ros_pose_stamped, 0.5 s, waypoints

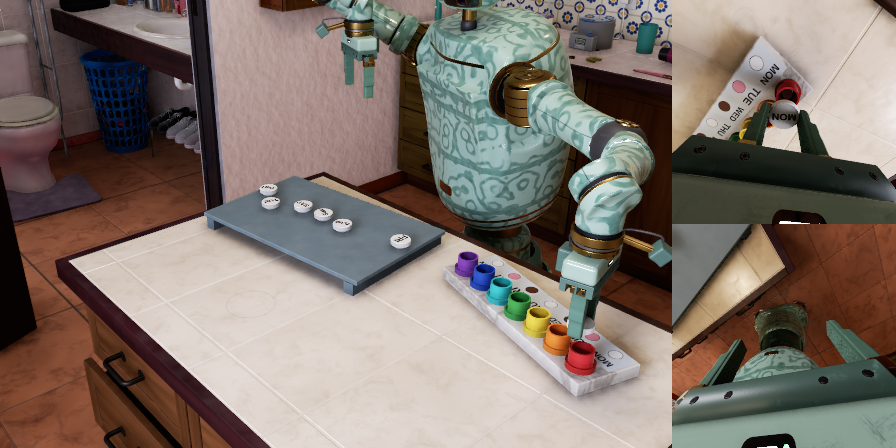R 354 -97 225, 0 0 -100, 0 -100 0, 110. L 343 760 99, 0 -1 -100, 84 55 0, 38. Base. Camera 974 1478 701, -30 -84 -44, -94 34 -1
right_pose: {position: {x: 0.3544, y: -0.0966, z: 0.2245}, orientation: {x: 1.000, y: 0.000, z: -0.001, w: 0.000}}
right_gripper: {position: 0.1100}
left_pose: {position: {x: 0.3426, y: 0.7597, z: 0.0988}, orientation: {x: 0.475, y: 0.880, z: -0.004, w: 0.003}}
left_gripper: {position: 0.0376}
base: {forward: 0.0000, left: 0.0000, turn_left: 0.000}

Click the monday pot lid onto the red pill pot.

right_pose: {position: {x: 0.3544, y: -0.0967, z: 0.2244}, orientation: {x: 1.000, y: 0.000, z: -0.001, w: 0.000}}
left_pose: {position: {x: 0.3411, y: 0.7702, z: 0.0979}, orientation: {x: 0.475, y: 0.880, z: 0.002, w: -0.001}}
left_gripper: {position: 0.0339}
base: {forward: -0.0001, left: 0.0002, turn_left: 0.000}
